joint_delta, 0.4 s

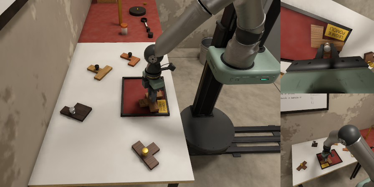R joints 44 41 -31 110 40 40 -34, 232 -452 49, 8 1 -100, 92 39 8, 22. Torso joints 468. Camera 866 -541 719, -70 4 -71, 4 100 1

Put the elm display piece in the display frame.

R426508430499484520612490
